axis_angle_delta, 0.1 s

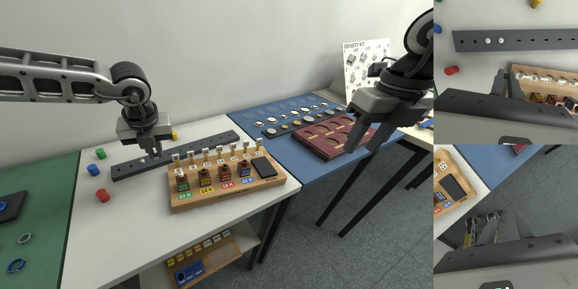R 400 -322 1002, 0 0 -100, 0 -100 0, 40. L 486 148 923, 22 4 -97, 19 -98 0, 11. Base. Camera 126 -3 1239, 78 -3 -63, -4 -100 0

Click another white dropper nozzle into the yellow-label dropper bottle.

right position: 0.0 0.0 0.0
left position: -1.8 -5.1 0.7; rotation: -0.04 -0.01 -1.00 6.5; gripper: 0.0
base: 0.0 0.0 0.0
